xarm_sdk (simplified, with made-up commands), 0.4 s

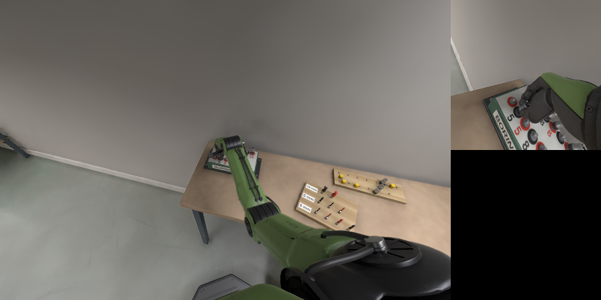R 656 -164 95, 9 -1 -100, 100 -2 9, 4, tips 14 37 123, 25 55 125, 6 58 125, -11 44 56. Base. Head -17 49. Camera 115 -21 756, 64 -20 -75, -30 -96 0
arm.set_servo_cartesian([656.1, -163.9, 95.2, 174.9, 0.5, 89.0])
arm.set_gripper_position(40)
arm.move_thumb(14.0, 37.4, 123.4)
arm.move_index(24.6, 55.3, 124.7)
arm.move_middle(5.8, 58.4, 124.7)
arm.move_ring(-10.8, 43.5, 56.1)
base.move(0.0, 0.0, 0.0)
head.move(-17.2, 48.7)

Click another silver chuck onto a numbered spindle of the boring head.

arm.set_servo_cartesian([666.0, -167.2, 103.2, 176.4, 0.5, 89.1])
arm.set_gripper_position(0)
arm.move_thumb(19.2, 67.4, 109.4)
arm.move_index(20.6, 41.8, 119.3)
arm.move_middle(5.2, 43.5, 117.8)
arm.move_ring(-10.7, 43.6, 56.2)
base.move(0.1, 0.0, 0.0)
head.move(-17.0, 48.7)
